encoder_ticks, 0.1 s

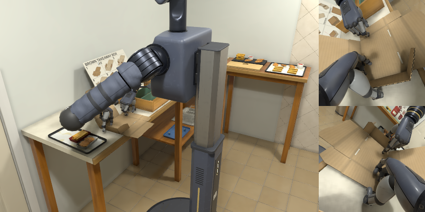R joints 58 48 -93 96 103 -38 -62, 426 -118 862, 0 7 -100, -3 100 7, 25, tips 17 19 107, 16 74 108, 6 43 74, -10 41 66, -22 39 59. L joints 46 40 -75 107 60 -56 -12, 424 79 883, -3 14 -99, -29 95 14, 55, tips 15 2 124, 15 -92 127, 6 -44 74, -10 -40 66, -21 -39 59. Torso joints 809. Base. Camera -468 1006 1591, 47 -77 -43, -86 -51 -2
2705,2588,985,3143,3221,1613,1338,25,17,19,107,16,74,108,6,43,74,-10,41,66,-22,39,59,2576,2508,1189,3261,2729,1406,1916,55,15,2,124,15,-92,127,6,-44,74,-10,-40,66,-21,-39,59,809,0,0,2048

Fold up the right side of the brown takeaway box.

2720,2592,981,3158,3219,1610,1355,23,18,20,106,16,74,108,6,43,74,-10,41,66,-22,39,59,2577,2502,1182,3252,2725,1395,1918,56,15,2,124,16,-94,126,6,-43,74,-10,-40,65,-21,-39,59,808,0,0,2048
